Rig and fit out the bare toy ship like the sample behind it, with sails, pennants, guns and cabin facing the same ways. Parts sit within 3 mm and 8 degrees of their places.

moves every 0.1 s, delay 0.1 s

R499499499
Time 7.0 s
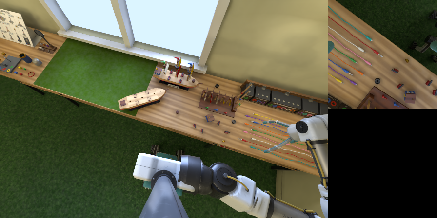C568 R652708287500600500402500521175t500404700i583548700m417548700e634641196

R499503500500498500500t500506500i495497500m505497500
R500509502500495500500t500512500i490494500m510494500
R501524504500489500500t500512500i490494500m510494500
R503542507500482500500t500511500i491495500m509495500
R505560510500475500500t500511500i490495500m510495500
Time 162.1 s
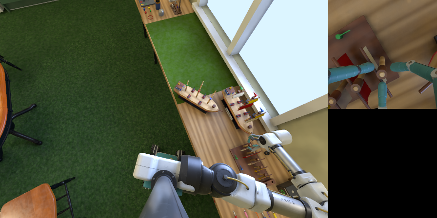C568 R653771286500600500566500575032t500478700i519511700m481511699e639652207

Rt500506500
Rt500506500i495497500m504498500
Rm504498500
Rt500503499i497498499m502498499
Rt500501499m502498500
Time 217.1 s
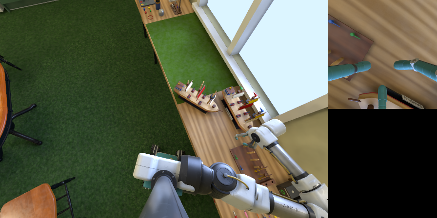C568 R625744288499600500464499593045t500472699i525514700m475514700e636645200

R517529420500487500500
R516529420500487500500
R514529420500486499500e465473461
R513529420500486499500e467476467
R511529420500486499500e470480473
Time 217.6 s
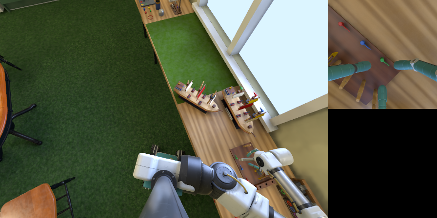C568 R633756257499600500447499585045t500472699i525514700m475514700e622634180

R510530420499486499500e474483478
R510532421499487499500e479487483
R510534423499487500500e486492489
R510538425500488500500e492499493
R509542430500488500500e500507498
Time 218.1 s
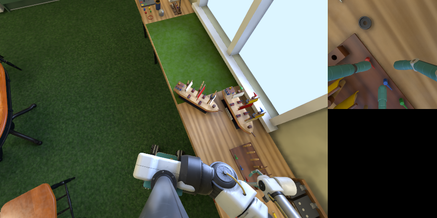C568 R638768228499600500433500574045t500472699i525514700m475514700e611627170

R507541442500490499500e505514500
R504536460499493499500e509518502
R502526478499496499500e510517504
R500515492e508513503
Re506507504
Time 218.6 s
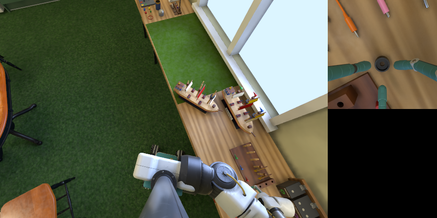C568 R641784205499600500424499565045t500472699i525514700m475514700e611631169

hold
hold
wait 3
R499499502
R499499503
hold
